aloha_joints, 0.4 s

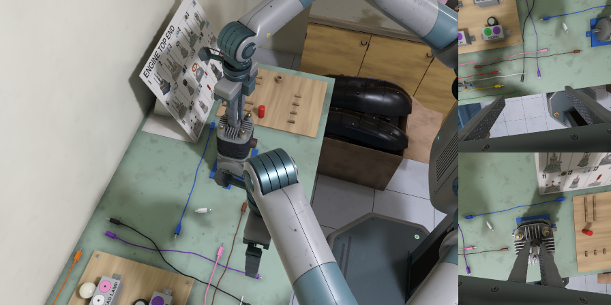R joints 119 4 -118 73 -54 77 74, 658 28 1046, 0 0 -100, -27 -96 0, 19. L joints 116 63 -92 112 -71 105 -129, 505 376 1100, 0 0 -100, 1 -100 0, 128. Torso joints 651. Base. Camera 466 737 1924, 16 -55 -82, -96 -29 0
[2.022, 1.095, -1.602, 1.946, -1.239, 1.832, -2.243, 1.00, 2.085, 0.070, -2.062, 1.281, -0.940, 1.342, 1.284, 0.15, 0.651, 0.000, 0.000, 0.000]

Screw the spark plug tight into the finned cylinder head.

[2.024, 1.095, -1.601, 1.945, -1.238, 1.834, -2.244, 1.00, 2.193, -0.003, -2.273, 1.278, -0.720, 1.228, 2.299, 0.00, 0.650, 0.000, 0.000, 0.000]
